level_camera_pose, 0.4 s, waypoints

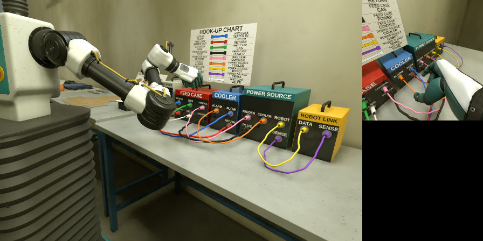R 60 106 976, 25 73 63, 95 -6 -31, 32, tips 15 14 125, 15 80 125, 7 44 74, -10 40 66, -21 39 60. Base. Camera 377, 1 28 96, 100 -3 0
R515526494525573563595494469032t500500500i500500500m500500500r500500500l500500500 B500500500

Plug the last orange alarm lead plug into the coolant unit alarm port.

done
